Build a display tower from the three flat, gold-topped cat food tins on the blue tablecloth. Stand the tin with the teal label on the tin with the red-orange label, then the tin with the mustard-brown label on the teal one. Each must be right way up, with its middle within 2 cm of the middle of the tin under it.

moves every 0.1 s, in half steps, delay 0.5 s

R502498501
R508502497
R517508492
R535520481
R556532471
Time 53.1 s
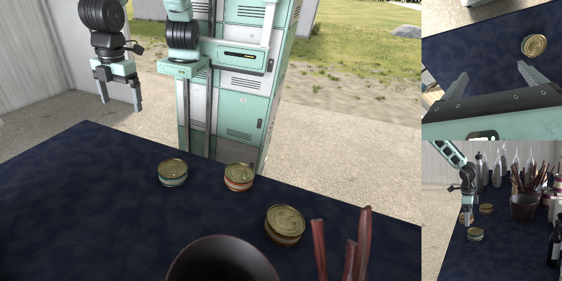C535 R438575396500600500591500458110e462460456

R574544460
R584552453
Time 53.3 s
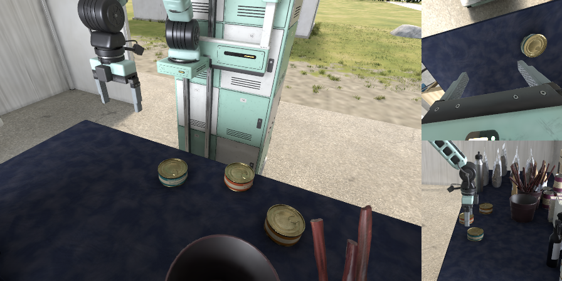C535 R438575396500600500591500458110e462460455

R588558449
R590564449
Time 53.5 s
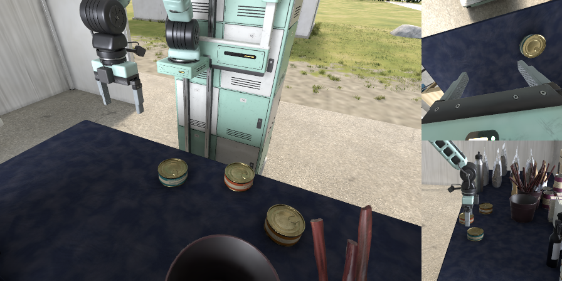C535 R440576395500600500591500458110e463460455

R584566453
R579570458
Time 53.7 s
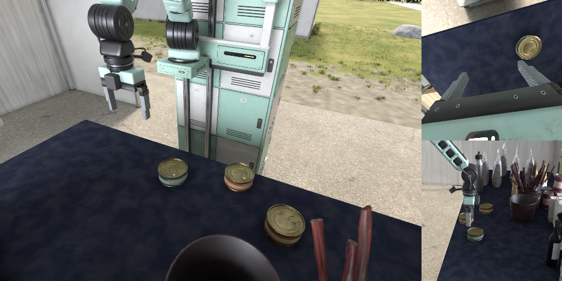C535 R446580392500600500591500458110e464462452

R565568464
R550564473
